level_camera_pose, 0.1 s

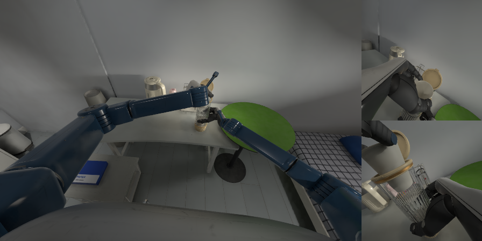R 161 661 707, -74 54 40, 48 0 88, 86, tips 22 11 177, 30 118 178, 6 119 178, -18 115 173, -39 117 155. L 152 449 701, 60 60 53, 65 2 -76, 44, tips 21 -21 177, 21 -112 178, 9 -62 102, -14 -58 91, -30 -56 82. Camera 790, 0 71 71, 100 0 0
R540665427426554540548500588086t500500500i500500500m500500500r500500500l500500500 L538612425560560553565502424044t500500500i500500500m500500500r500500500l500500500

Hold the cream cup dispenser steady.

R540665427426554540548500588071t500515499i500492499m500495499 L538616425560560553565502424040t500497500i500503500m500500499r500500499l501500499
